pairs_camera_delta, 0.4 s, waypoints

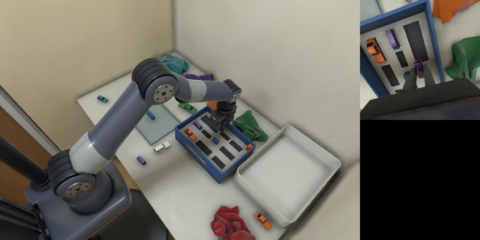R 180 29 954, 0 60 80, 77 -51 38, 20. Base. Camera 1690, -1 -60 -80

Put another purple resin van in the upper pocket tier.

position x=+29 y=+29 z=+7 rotation rx=-0.3 ry=+0.6 rz=+0.1 grip=-20 | base forward=+0 left=+0 turn_left=+0.0
